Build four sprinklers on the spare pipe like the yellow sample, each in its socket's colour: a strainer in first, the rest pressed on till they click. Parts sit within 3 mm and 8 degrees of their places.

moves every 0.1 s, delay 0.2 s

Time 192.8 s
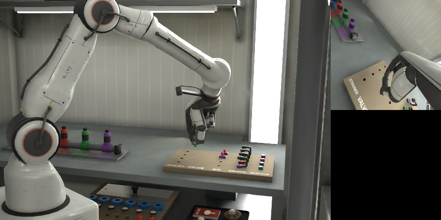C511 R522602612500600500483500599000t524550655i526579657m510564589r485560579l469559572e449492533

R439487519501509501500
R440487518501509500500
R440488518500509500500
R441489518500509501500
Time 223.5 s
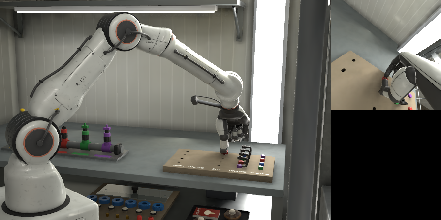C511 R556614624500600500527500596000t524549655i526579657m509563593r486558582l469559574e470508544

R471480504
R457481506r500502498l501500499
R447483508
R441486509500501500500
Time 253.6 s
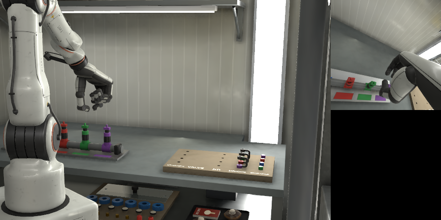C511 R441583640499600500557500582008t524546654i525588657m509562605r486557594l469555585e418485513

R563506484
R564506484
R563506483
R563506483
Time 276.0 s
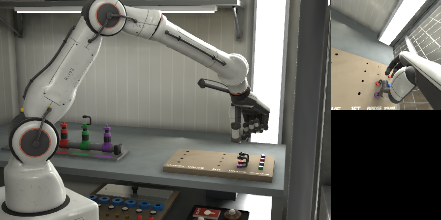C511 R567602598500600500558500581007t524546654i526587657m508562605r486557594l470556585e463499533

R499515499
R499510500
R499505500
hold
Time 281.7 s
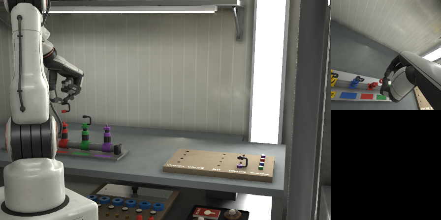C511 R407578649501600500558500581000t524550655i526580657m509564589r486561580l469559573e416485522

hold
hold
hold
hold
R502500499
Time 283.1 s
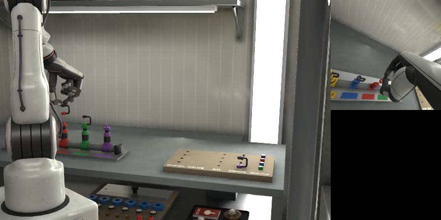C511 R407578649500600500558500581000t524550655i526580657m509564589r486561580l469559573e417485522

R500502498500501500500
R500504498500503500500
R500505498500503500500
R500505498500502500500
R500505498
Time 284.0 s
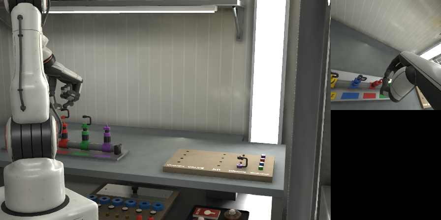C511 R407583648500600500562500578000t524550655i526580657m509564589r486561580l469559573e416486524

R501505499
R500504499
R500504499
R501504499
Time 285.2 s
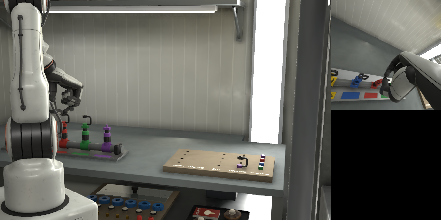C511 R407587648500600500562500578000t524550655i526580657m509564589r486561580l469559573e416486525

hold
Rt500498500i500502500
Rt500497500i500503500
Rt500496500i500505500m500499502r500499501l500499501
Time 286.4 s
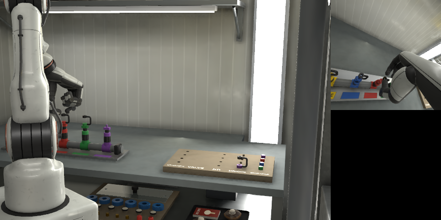C511 R407586648500600500562500578008t524545655i525588657m509561603r486558590l470555582e416486525

R501499498m500500501
Rr500499502l500500501
Rt500501500i500498500
R501499499t500505500i501494500
hold
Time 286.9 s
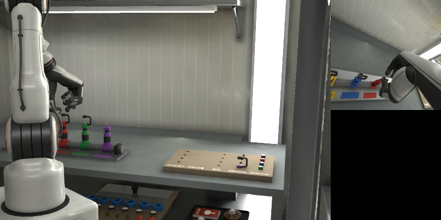C511 R407585648500600500562500578008t524546655i525588657m509561605r486557594l470555585e416486524

Rt500504500i501494499
Rt500503500i500494499
Ri500494500
Rt500503500i500495500
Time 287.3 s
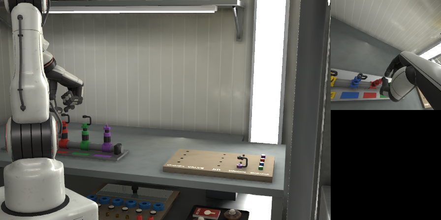C511 R408585648500600500562500578000t524551655i526580657m509561605r486557594l470555585e416486524

Rt500504500i501495500
Rt500504500
R500500499t500505500
R500502499t500505500
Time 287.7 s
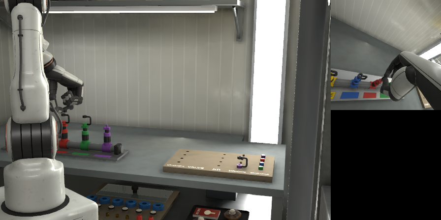C511 R408585648500600500562500578000t524555655i527575657m509561605r486557594l470555585e416486524

R501503499t500502498i500497498r500500499l500500499
R501503499t500502498m500500496r500500496l501501497
R501504499l501501496
R500505499m500500495r500500496l501501496
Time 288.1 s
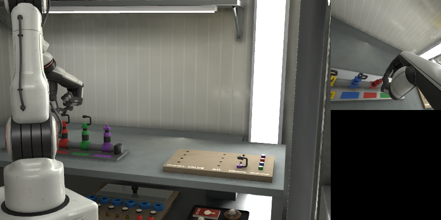C511 R408586648500600500562500578000t524557654i527574656m509562604r486557592l470555583e416486525

R500507499m500500496r499501497l500501497
R501509499t501504498i501496499r499501497
R501511498t501507497i501494498m500501496r500501497l500501497
R501513498i501493498m500500496r500501496l500501497
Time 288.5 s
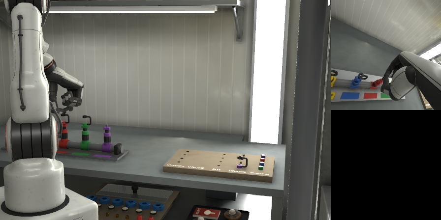C511 R408587648500600501562499578000t524556654i527573655m509562598r486558587l470557579e416486525

R500515498t501507498m500500496r500501496l501501497
R501517497m500500496r500501496l500501497
R501517497m500501496r500501497l500501497
Rm500501497r499501497
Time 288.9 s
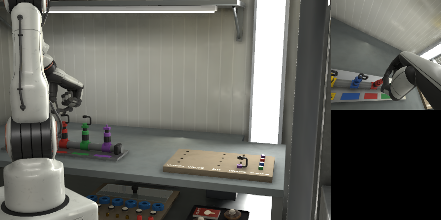C511 R407587648500600502562499578000t524557653i527573654m509562593r486559583l469559575e416486525

Rm500501498r499502498
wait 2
R501514497
R501511497
R501507497
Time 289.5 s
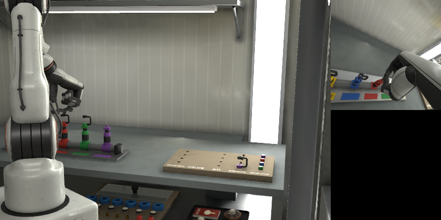C511 R408587648500600501562499578000t524557653i527573654m509564590r485561580l469559573e416486525

R500503497m500500499r500501499l500500499
R500499498t501505499i501497499m500500501r500500501l501499501
R500495498t501499500i500504501m500499507r500500505l501497504
R500493498t500494501i498510501m500498513r500497511l501498507
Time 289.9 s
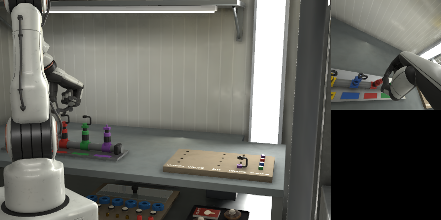C511 R408587648500600500562500578000t524557654i527573656m509564589r486561580l469559573e416486525

R501493499t500493501i498510501m499501510r500498506l501498509
R501495499m499500508r500499503
R501494499t500499500i500501500m500500503r500500503l501499504
R505490497t500495500i499504500m500500502
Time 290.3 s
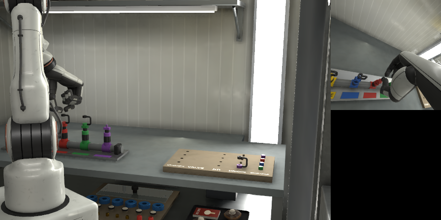C511 R408585648500600500562500578001t524551655i525584657m509563603r486558589l469556582e416486524

R512486495m500500502r500500503
R526488490r500499502l500500501
R539493484r500499502
R550499479500499500500
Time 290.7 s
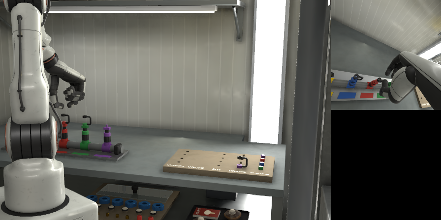C511 R413580646500600500562500578007t524546655i525587657m509562606r486558592l470555584e417485519

R556503477
R558506477500500500500
R559506476
R559507476500500499500
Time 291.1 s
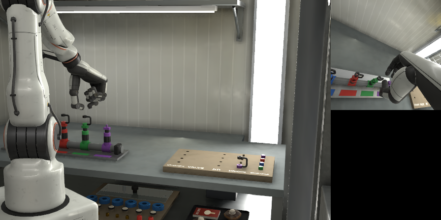C511 R437581636499600500561500579008t524545655i525588657m509562606r486557593l469555585e418485508

R559507476
R558507477500500499500
R559506476
R559506476500500499500
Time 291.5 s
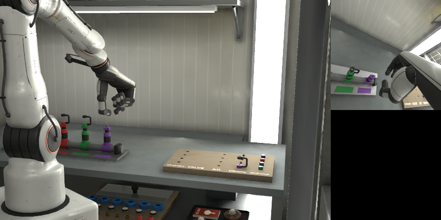C511 R462584627499600500560501580008t524545655i525588657m509562606r486557593l469555585e415486505

R559507476
R559507477
R560507476
R559507477500499498500
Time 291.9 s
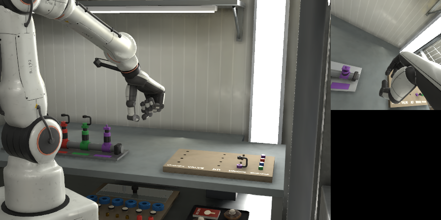C511 R488587616499600500560501580008t524545655i525588657m509562606r486557593l469555585e415485510

R558507477
R559507477
R559507477
R559507477500500499500
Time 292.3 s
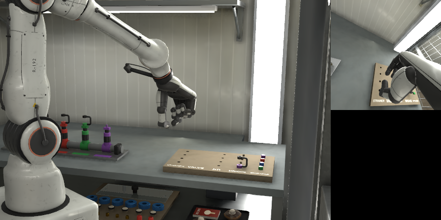C511 R514590606499600500559500581008t524545655i525588657m509562606r486557594l469555585e424485519

R559507477
R558507477i501500500
R557508477500500499500
R552508479i500500499
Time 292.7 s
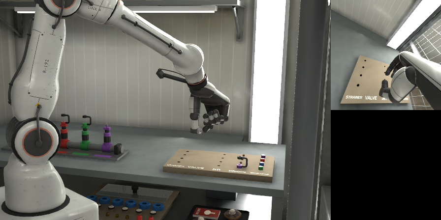C511 R541593596499600500559500581008t524545655i525588657m509562606r486557594l469555585e440488525

R544508482500500499500
R534506487i499500500
R523505491
R511503496
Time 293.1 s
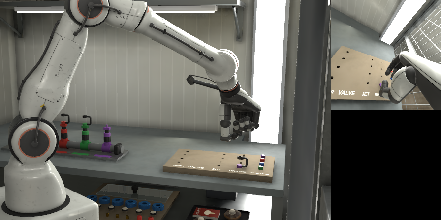C511 R561597588499600500559500581008t524545655i525588656m509562606r486557594l469555585e455494527

R503500499
R500499500
hold
hold
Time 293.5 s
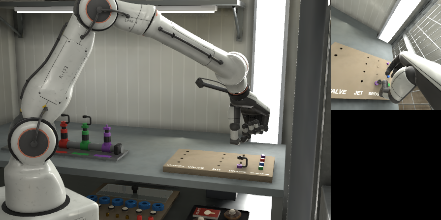C511 R564598587500600500559500581008t524545655i525588657m509562606r486557594l469555585e458495527

hold
R498499500
R497498500
R497498500
hold
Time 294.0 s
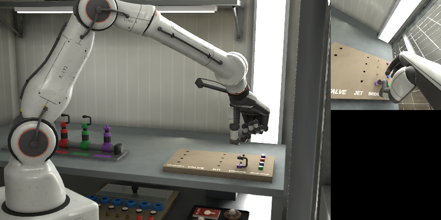C511 R564598587500600500559500581008t524545655i525588657m509562606r486557594l469555585e457495527

hold
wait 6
R499508500
R500516500
R500521500
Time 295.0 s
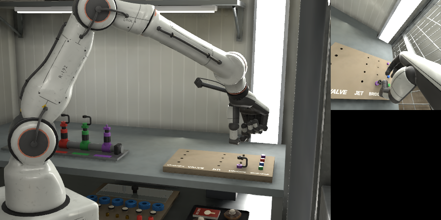C511 R564598587500600500559500581008t524545655i525588657m509562606r486557593l469555585e457495528

R500519500
R499516499
R499512499
R499506499
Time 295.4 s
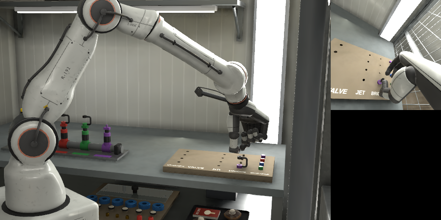C511 R564607587500600500559500581008t524545655i525588657m509562606r486557594l469555585e461497529

hold
hold
Rt500503500i500497500
Rt500505500i501495500
Ri501495500
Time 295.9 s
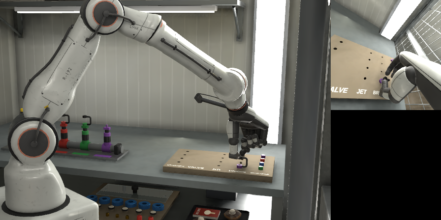C511 R564609587500600500559500581008t524546655i525588657m509562606r486557594l469555585e461497529

Rt500503500i501494500
Rt500503500i500495500
Rt500503500i500494500
Rt500500499i500498499m500500499l501500499
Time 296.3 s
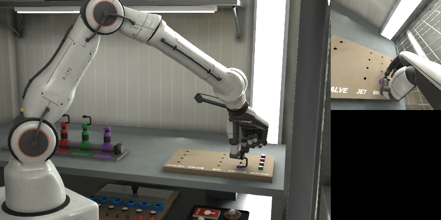C511 R564609587500600500559500581000t524550655i526581657m509562606r486557594l469555585e461497529

Rt501504497i501495496m500500496r500500497l501501497
Rt502508495i502492495m500499495r500500496l501501496
Rm500500495r500500496l501501496
Rt501510496i501491496m500500495r500500496l501501496
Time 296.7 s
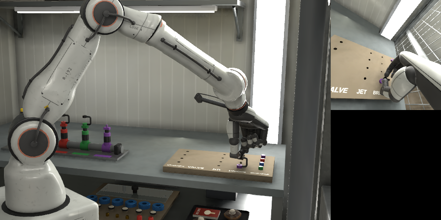C511 R564609587500600500559500581000t524550655i526580657m509562603r486557592l470556583e461497529

Rm500500496r500500496l501501497
Rm500500496r500501496l500501497
Rm500500496r500501496l500501497
Rm500500496r500501496l500501497
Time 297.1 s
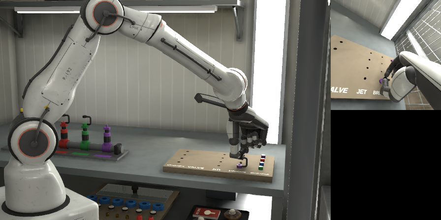C511 R564609587500600500559500581000t524550655i526580657m509562597r486557586l470557578e461497529

R499499500m500500496r500501496l500501497
R499497500
R499494500m500501497r499502498l500501498
R499491499
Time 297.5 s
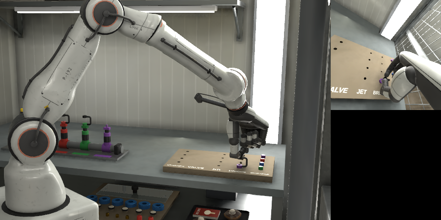C511 R564609587500600500559500581000t524550655i526580657m509562591r486559581l469559574e461497529

R498489499m500502499r499502499
R494485502
R486480505
R473479511
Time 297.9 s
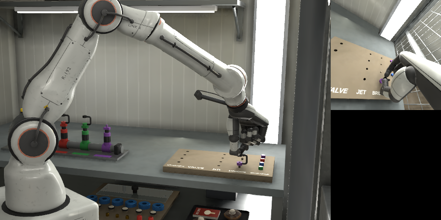C511 R563606587500600500559500581000t524550655i526580657m509564589r485561580l469560573e459496528

R460480517
R450482521
R445484523
R443486524
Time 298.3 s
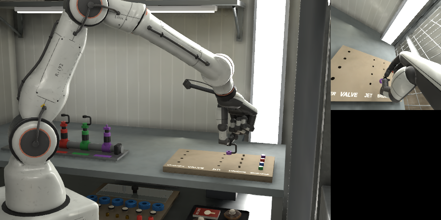C511 R550597593501600501559499581001t524550655i526580657m509564589r485561580l469560573e445490526

R442487524
R443487523
R443487524
R442487524
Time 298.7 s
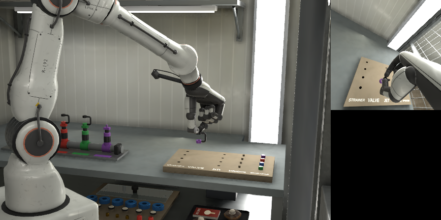C511 R525591604501600500559499581001t524550655i526580657m509564589r485561580l469560573e428486521

R443487524
R443486524
R443486524
R443487524
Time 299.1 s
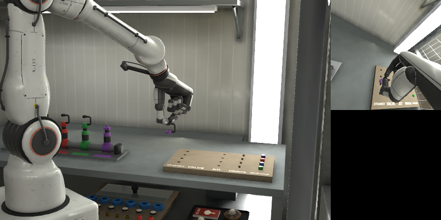C511 R500585615501600500559499581001t524550655i526580657m509564589r485561580l469560573e417485513

R442488524
R442488525
R445489524
R450493522
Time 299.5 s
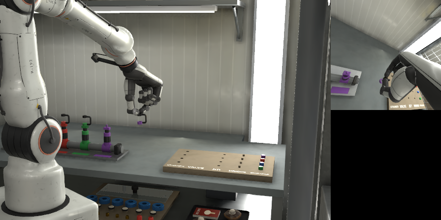C511 R474580626501600501559499581001t524550655i526580657m509564589r485561580l469560573e415486506

R457497519
R468501514
R479503509
R490502504
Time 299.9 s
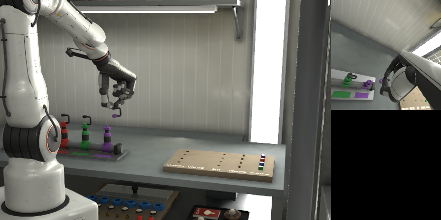C511 R453577635501600501559499581001t524550655i526580657m509564589r485561580l469560573e417485507

hold
hold
Rt502511495i502492496r500501499
hold
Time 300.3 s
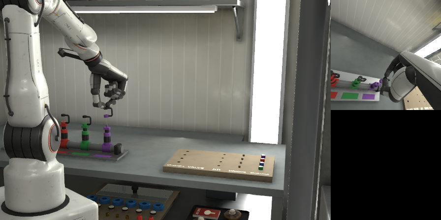C511 R449578637500600500559500581001t524550655i526580657m509564589r485561580l469560573e417485508

hold
R501500499
R502500499
hold
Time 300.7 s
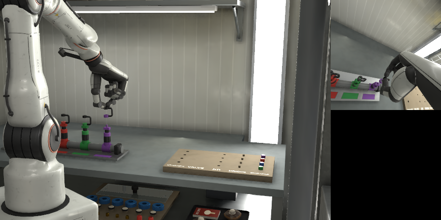C511 R449578637500600501559500581000t524550655i527580657m509564589r486561579l469560572e417485508

hold
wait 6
R500501498500501500500
R500503498500503500500
R501504498500504500500
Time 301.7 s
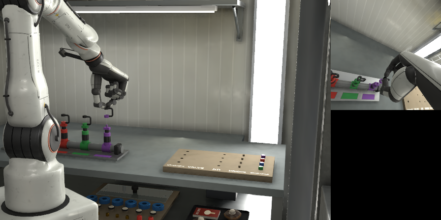C511 R450578637500600501559500581000t524550655i527580657m509564589r486561579l469560572e417485508

R501505498500505500500
R500505498500504500500
R500505499
R500504499
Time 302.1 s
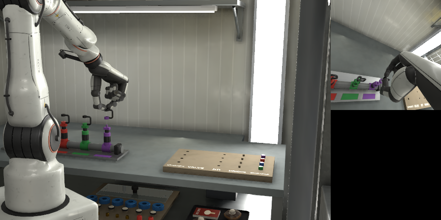C511 R450581636500600501564500577000t524550655i527580657m509564589r486561579l469560572e418485509

R501504499
R501504499
R501504499
R500503499500501500500
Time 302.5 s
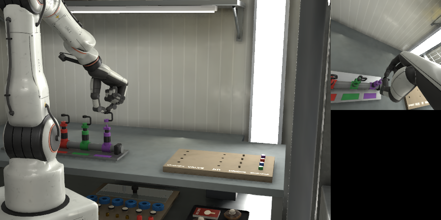C511 R450583636500600500564500577000t524550655i527580657m509564589r486561579l469560572e418485510

R500503499
R500504499
R500505499
R500504499
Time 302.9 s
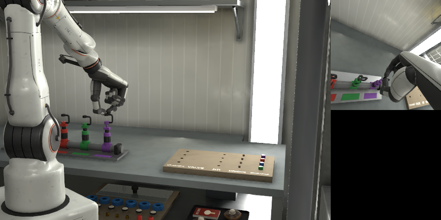C511 R450585636500600500565500576000t524550655i527580657m509564589r486561579l469560572e418485511

R501503499
R501502499
R501502499
R501502499
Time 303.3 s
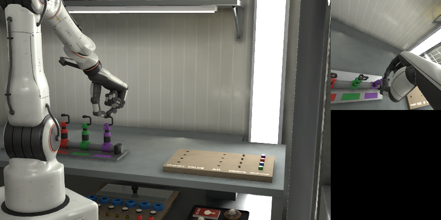C511 R450587636500600500565500576000t524550655i527580657m509564589r486561579l469560572e418485512

hold
hold
R500500499t501506497i500495497
Rt500501500i500499500
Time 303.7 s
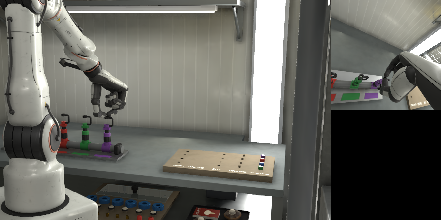C511 R450587636500600500565500576000t524550655i527580657m509564589r486561579l469560572e418485512

Rt500499500i500501500
Rt500498500i500502500
Rt500497500i500503500
Rt500497500i500503500
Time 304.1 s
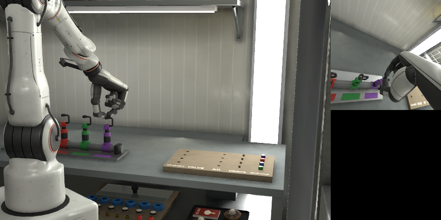C511 R450587636500600500565500576002t524549655i526581657m509564589r486561579l469560572e418485512

Rt500496500i499506500m500499505r500499502l500499502
Rt500498500m500498510r500500505l501497507
Rm500498511r500498506l500498505
Rm500500508r500495506l501498507
